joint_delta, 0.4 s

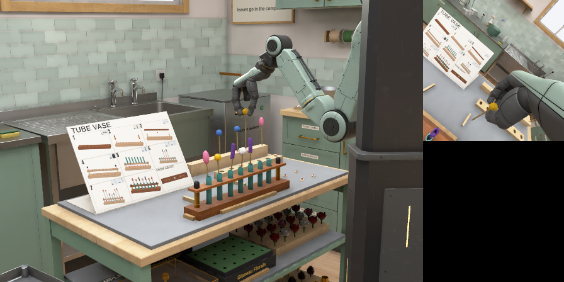R joints -43 13 127 4 -103 -5, 426 363 295, 0 0 -100, 65 76 0, 16, tips 19 39 149, 30 73 149, 8 75 149, -13 51 69. Torso joints 812. Base. Camera -1382 484 592, 98 0 -22, 0 -100 -1

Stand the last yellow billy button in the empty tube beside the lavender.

R477440578483487513485t501507498i499497499m500497499r500500500 B500500500
